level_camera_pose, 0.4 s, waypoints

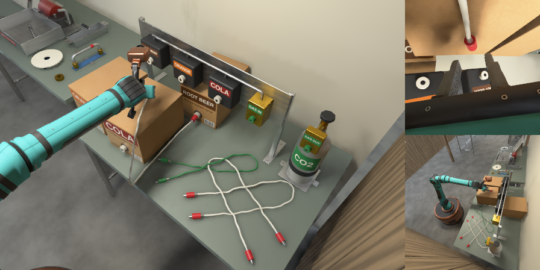R -223 785 861, 3 67 74, -100 0 4, 40. Base. Camera 1800, 1 78 63, 100 -1 0
R444696465503567574400500504040 B500500500

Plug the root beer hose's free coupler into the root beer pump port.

R444708472503568573400500505040
